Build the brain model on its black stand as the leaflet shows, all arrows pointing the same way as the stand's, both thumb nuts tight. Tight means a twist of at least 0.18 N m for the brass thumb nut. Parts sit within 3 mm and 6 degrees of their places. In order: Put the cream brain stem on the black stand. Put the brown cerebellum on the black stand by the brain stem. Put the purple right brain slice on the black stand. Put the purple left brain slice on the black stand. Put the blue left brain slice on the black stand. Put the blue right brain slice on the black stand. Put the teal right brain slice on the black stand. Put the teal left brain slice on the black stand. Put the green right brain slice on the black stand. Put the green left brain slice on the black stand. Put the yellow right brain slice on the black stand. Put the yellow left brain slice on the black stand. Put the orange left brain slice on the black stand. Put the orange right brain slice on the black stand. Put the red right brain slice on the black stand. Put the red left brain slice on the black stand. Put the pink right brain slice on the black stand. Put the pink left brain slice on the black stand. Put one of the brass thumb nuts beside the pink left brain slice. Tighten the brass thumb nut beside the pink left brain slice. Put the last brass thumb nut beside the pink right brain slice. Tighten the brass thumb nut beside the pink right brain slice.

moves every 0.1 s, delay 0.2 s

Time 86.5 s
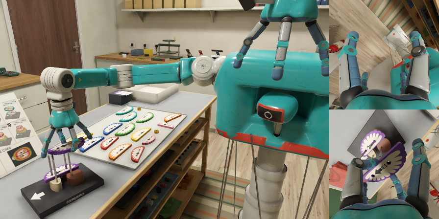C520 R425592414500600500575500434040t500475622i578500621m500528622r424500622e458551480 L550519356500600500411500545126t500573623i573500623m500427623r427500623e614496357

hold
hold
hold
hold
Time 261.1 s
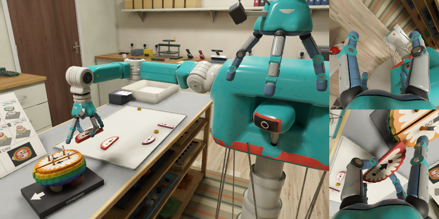C520 R427597448501600500415501553038t500474622i584500618m500525622r423500622e466547508 L546524351500600500411500546126t500573623i573500623m500427623r427500623e609502350

R479495482499506501500
R478496479499506500500t500531481m500456466r501500500
R477498476499505500500
R478498475499505500500
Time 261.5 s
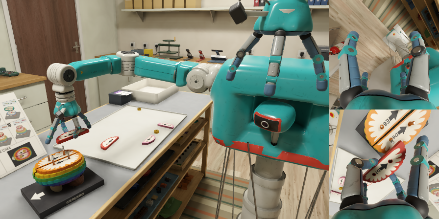C520 R417594439500600501421500561038t500474622i584500618m500525622r423500622e460542497 L546524351500600500411500546126t500573623i573500623m500427623r427500623e609501350

R482498477500504501500
R486499482500502501500
R491499490500501500500
hold
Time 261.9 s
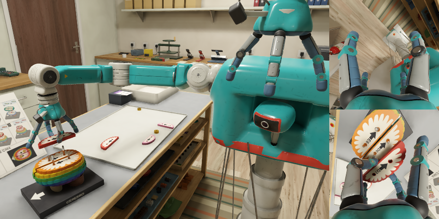C520 R408593428501600500426500567038t500474622i584500618m500525622r425500622e455550482 L546524350500600500411500546126t500573623i573500623m500427623r427500623e609501350

hold
R499500501
hold
hold
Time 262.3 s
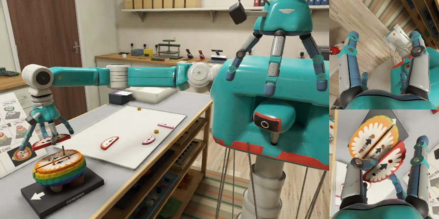C520 R406592426501600500426500568038t500474622i584500618m500525622r425500622e454551478 L546524351500600500411500546126t500573623i573500623m500427623r427500623e609501350

hold
hold
hold
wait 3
R498499501
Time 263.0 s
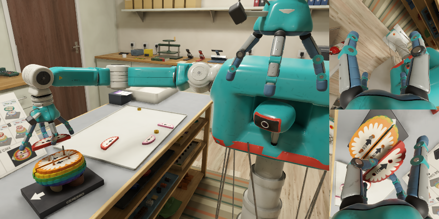C520 R406592426500600500426500568038t500474622i584500618m500525622r425500622e454551478 L546524351500600500411500546126t500573623i573500623m500427623r427500623e609501350

hold
hold
R505501496
R510501492
R509503492
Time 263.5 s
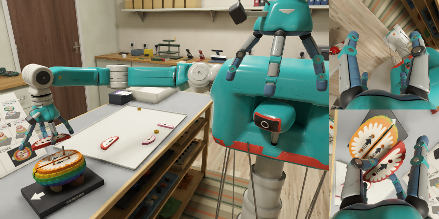C520 R406592426500600500426500568038t500474622i584500618m500525622r425500622e454551478 L546524351500600500411500546126t500573623i573500623m500427623r427500623e609501350

R506505495
R502507498
R500508500
R499508501
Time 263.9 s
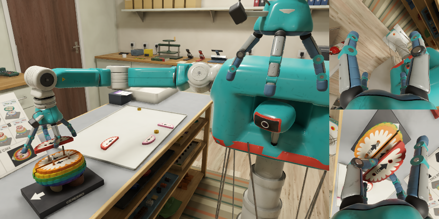C520 R410593422500600500426500568038t500474622i584500618m500525622r425500622e454552478 L546524350500600500411500546126t500573623i573500623m500427623r427500623e609501350

R499507501
hold
hold
hold
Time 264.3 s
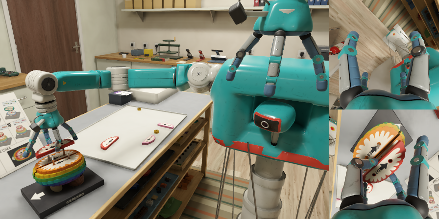C520 R410597422500600500426500568038t500474622i584500618m500525622r425500622e455553478 L546524351500600500411500546126t500573623i573500623m500427623r427500623e609501350

R498503501
R498507501
R499509500
R499507500
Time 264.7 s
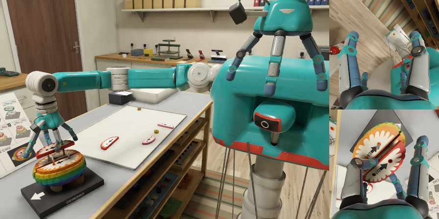C520 R410597422500600500426500568038t500474622i584500618m500525622r425500622e455553478 L546524351500600500411500546126t500573623i573500623m500427623r427500623e609501350

R499504501
hold
hold
hold
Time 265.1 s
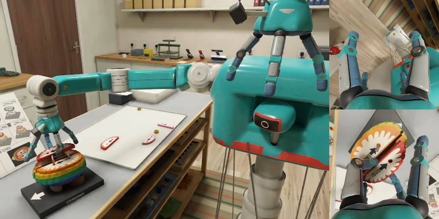C520 R410600422500600500426500568038t500474622i584500618m500525622r425500622e455554479 L546524351500600500411500546126t500573623i573500623m500427623r427500623e609501350

R498506500
R498512500t500525488m500464477
R498510501t500509497m500486495
Rt500499500m500501500
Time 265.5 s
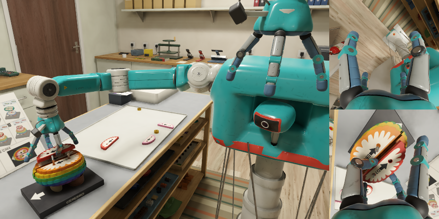C520 R410601422500600500426500568038t500474622i584500618m500525622r425500622e455555478 L546524351500600500411500546126t500573623i573500623m500427623r427500623e609501350

Rt500498500m500502500
R499500500t500497500m500503500
Rt500497500m500503500
Rt500497500m500503500
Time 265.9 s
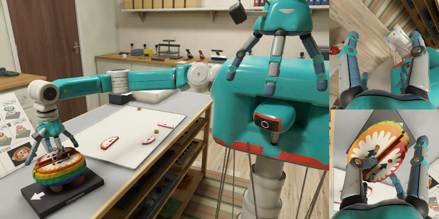C520 R410604422500600500426500568043t500472622i584500618m500528622r425500622e455556479 L546524351500600500411500546126t500573623i573500623m500427623r427500623e609501350

Ri502500499m500503500r496500498
Rt500498500i505500496m500503500r488500494
Ri507500494m500503501r486500492
Rt500498501i506500496r487500492
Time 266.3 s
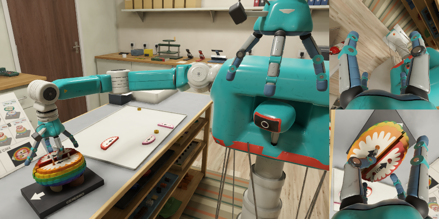C520 R410603422500600500426500568049t500468622i584500618m500531622r424500621e455556478 L546524351500600500411500546126t500573623i573500623m500427623r427500623e609501350

Rr490500493
Ri509500492m500501500r492500494
Ri507500494
hold
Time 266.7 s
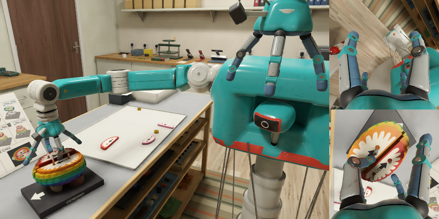C520 R410603422500600500426500568054t500466623i589500615m500533623r409500613e455556478 L546524351500600500411500546126t500573623i573500623m500427623r427500623e609501350

R499499501
R499493501r499500499
R499485501i501500499
R499477501
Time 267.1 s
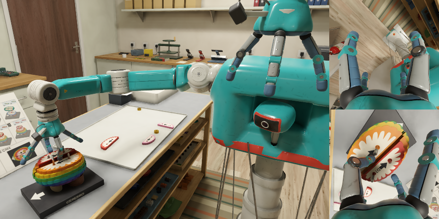C520 R410603422500600500426500568055t500466623i595500609m500534623r405500609e455556478 L546524351500600500411500546126t500573623i573500623m500427623r427500623e609501350

R499473500r499500499
R499478500
R499485501
Rr498500498
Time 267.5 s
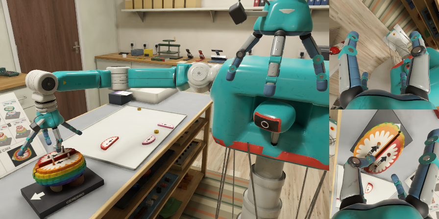C520 R410594422500600500426500568055t500466623i596500608m500534623r405500610e455552478 L546524351500600500411500546126t500573623i573500623m500427623r427500623e609501350

R498497501
R499500501
hold
hold
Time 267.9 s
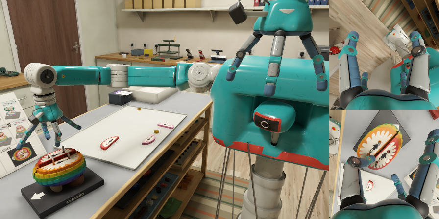C520 R410590422500600500426500568055t500466623i596500608m500534623r405500610e454550478 L546524351500600500411500546126t500573623i573500623m500427623r427500623e609501350

Re500508498
Re500514496
Re501518495
Re501517494
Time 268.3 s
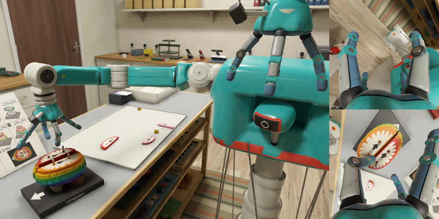C520 R410590422500600500426500568055t500466623i596500608m500534623r405500610e454552477 L546524351500600500411500546126t500573623i573500623m500427623r427500623e609501350

Re501515493
hold
hold
hold
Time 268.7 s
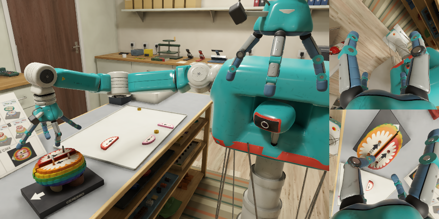C520 R410590422500600500426500568055t500466623i596500608m500534623r405500610e455559475 L546524350500600500411500546126t500573623i573500623m500427623r427500623e609501350

R502498511t500499500m500501500
R505497523e502490528
R509498534500498500500e505479543
R512500540500496500500
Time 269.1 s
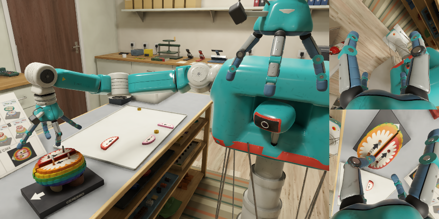C520 R410590424500600500426500568055t500466623i596500608m500534623r405500610e455559476 L546524350500600500411500546126t500573623i573500623m500427623r427500623e609501350

R513503542500494500500
R512507541500494500500
R511509541500494499500
R512514546500492499500e520518539
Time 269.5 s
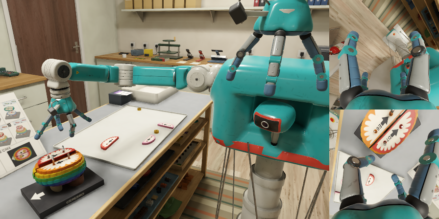C520 R416590440500600500423500564057t500465623i596500608m500535623r405500610e459552496 L546524351500600500411500546126t500573623i573500623m500427623r427500623e609501350

R514519553500490499500
R515524557501490499500e531514546
R515527557501490500500e534498547
R515530555501489500500e536502542
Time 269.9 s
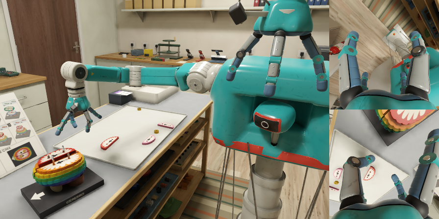C520 R423596459500600499416500554057t500465623i596500608m500535623r405500610e469559513 L546524351500600500411500546126t500573623i573500623m500427623r427500623e609501350

R515532554500490499500e537510536
R513532551500492499500e537518529
R512531547501493500500e536519524
R510524537501495500500
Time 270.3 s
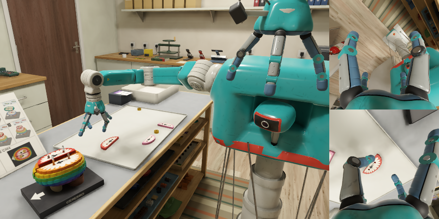C520 R431608483500600499409500541057t500465623i596500608m500535623r405500610e485562530 L546524351500600500411500546126t500573623i573500623m500427623r427500623e609501350

R507517526500497499500
R503510515
hold
hold
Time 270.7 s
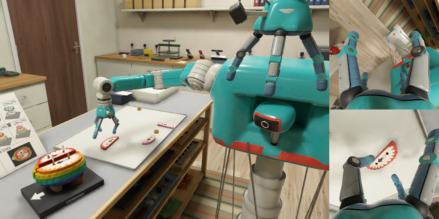C520 R436619499500600500406500533057t500465623i596500608m500535623r405500610e496567536 L546524351500600500411500546126t500573623i573500623m500427623r427500623e609501350

hold
hold
hold
R499503501
R497511501
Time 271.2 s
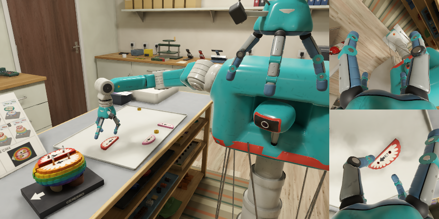C520 R437620500500600500406500533057t500465623i596500608m500535623r405500610e497568537 L546524351500600500411500546126t500573623i573500623m500427623r427500623e609501350

R495520502500499500500
R495525503
R496526502
R497522502
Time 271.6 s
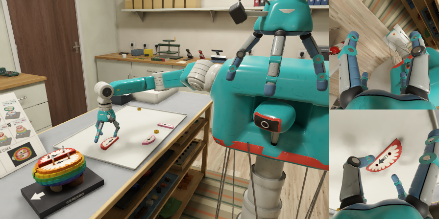C520 R436625500500600500405500532057t500465623i596500608m500535623r405500610e497569536 L546524351500600500411500546126t500573623i573500623m500427623r427500623e609501350

R498517501
R499510501
hold
Rt500505500m500496500
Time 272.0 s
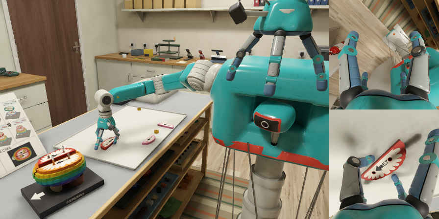C520 R435634500500600500405500532057t500465623i596500608m500535623r405500610e497573535 L546524351500600500411500546126t500573623i573500623m500427623r427500623e609501350

Rm500495500
Rt500505500
Rt500505500m500496500
Rt500505500m500496500
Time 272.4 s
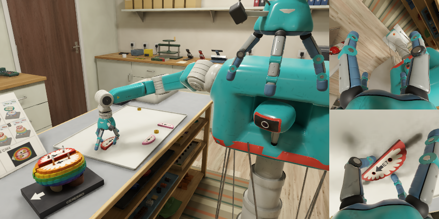C520 R435634500500600500405500532050t500468623i596500608m500532623r405500610e497573535 L546524351500600500411500546126t500573623i573500623m500427623r427500623e609501350

Rt500506500m500496500
Rm500496501
Rt500514495i498500502m500482493r500500499
Rt500526486i495500504m500465480r502500502
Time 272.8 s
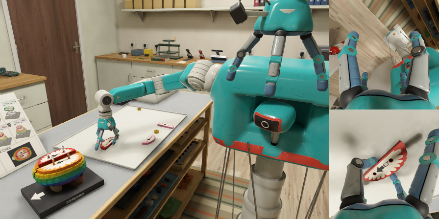C520 R435634500500600500405501532043t500472624i596500608m500529623r405500610e497573535 L546524351500600500411500546126t500573623i573500623m500427623r427500623e609501350

R499503501t500529483m500461474r505500504
Rt500524486i495500504m500466479r506500504
Rt500523488i495500504m500466481r506500504
Ri495500504r506500504
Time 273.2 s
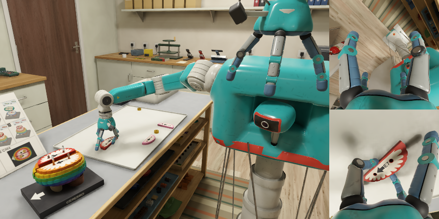C520 R435634501500600500405500532038t500475622i592500612m500527622r409500613e497573535 L546524351500600500411500546126t500573623i573500623m500427623r427500623e609501350

Rt500524488i494500504m500465480r506500504
Ri494500504r506500503
R499500501500500500500t500527484i494500504m500461474r506500503
R499490501t500532480i494500503m500456467
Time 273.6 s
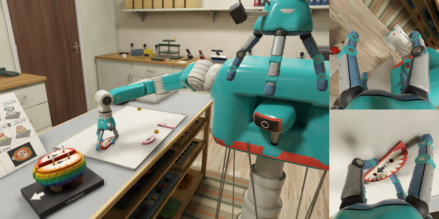C520 R435634501500600500405500532039t500475622i587500616m500527622r416500618e497573535 L546524351500600500411500546126t500573623i573500623m500427623r427500623e609501350

R498477499500502500500t500533479i494500503m500455465r505500503
R494465489500511500500e493490499
R488460478500521500500i495500502r504500502
R483465470500531500500
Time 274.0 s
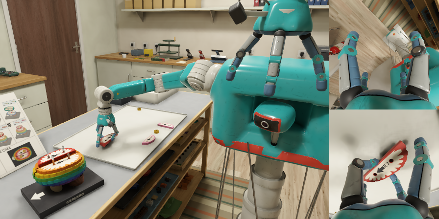C520 R435627500500600500407500536038t500475622i580500620m500527622r422500621e497571536 L546524351500600500411500546126t500573623i573500623m500427623r427500623e609501350

R481472466500537500500
R482478466500540500500e474487481
R484480468500540500500e477482483
R487481470499540501500e480486483
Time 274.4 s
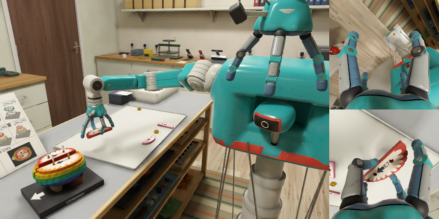C520 R427613487500600500433500575038t500475622i576500621m500527622r425500622e486568529 L546524351500600500411500546126t500573623i573500623m500427623r427500623e609501350

R488481471499541501500e482479485
R489482472500541500500e483478484
R491483473500540500500e484484482
R492483474499540501500e486486483
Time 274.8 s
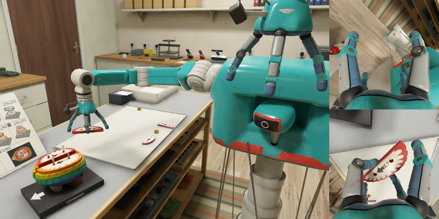C520 R421604474500600500488500599038t500475622i576500621m500527622r425500622e476560522 L546524351500600500411500546126t500573623i573500623m500427623r427500623e609501350

R493484474499540501500e487488482
R495485472499541500500e488487482
R497488470499541501500e489486482
R499493470500540500500e489487481
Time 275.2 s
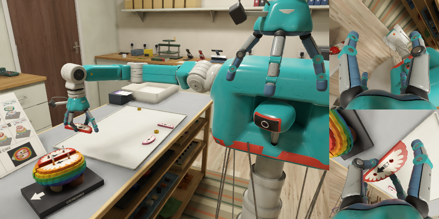C520 R418597462500600500546500589038t500475622i576500621m500527622r425500622e469554514 L546524351500600500411500546126t500573623i573500623m500427623r427500623e609501350

R500493469500540500500e489486479
R502495468499541500500e490486479
R503497467499541501500e491488479
R504498466499541501500e490494476
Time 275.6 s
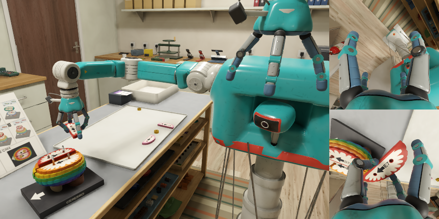C520 R418593449500600501588500547038t500475622i576500621m500527622r425500622e464548505 L546524351500600500411500546126t500573623i573500623m500427623r427500623e609501350

R504498465499541500500e490501474
R504499463499540500500e489510471
R505499461499540500500e490515467
R507499458499538500500e491515463
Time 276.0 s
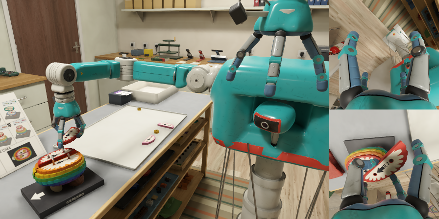C520 R420592433500600500599500488038t500475622i576500621m500527622r425500622e459546495 L546524350500600500411500546126t500573623i573500623m500427623r427500623e609502350

R507500459500533500500e493508463
R505501467500524500500e495502469
R503500477499516500500e498503480
R501500489499508500500
